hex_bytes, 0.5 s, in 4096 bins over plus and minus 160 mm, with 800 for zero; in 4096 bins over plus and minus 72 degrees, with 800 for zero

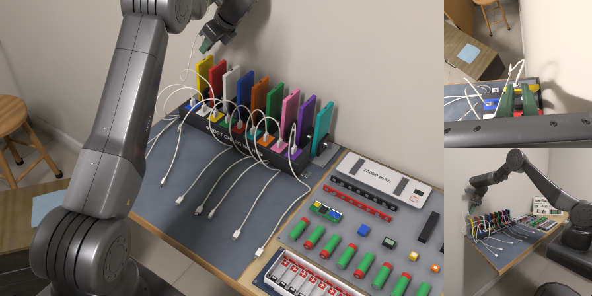R -58 635 1125, -45 82 35, 61 0 79, 11. Base. Camera 836, -1 67 74, 100 2 0

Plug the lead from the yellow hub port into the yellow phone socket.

7B583A880800800800FFF800800800
